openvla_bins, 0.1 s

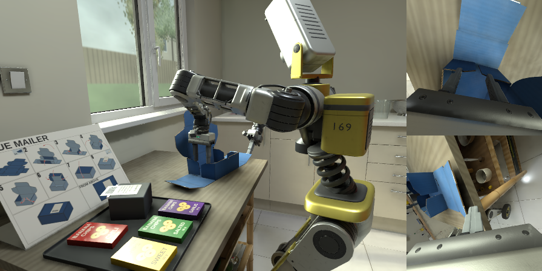R 261 96 1383, -38 85 -38, 46 53 71, 0. L -5 106 1075, 2 98 21, -81 -10 58, 55. Base. Camera 403, -3 -98 -20

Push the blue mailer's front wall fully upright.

122 129 120 128 128 128 0 128 128 128 128 128 128 129 128 128 128
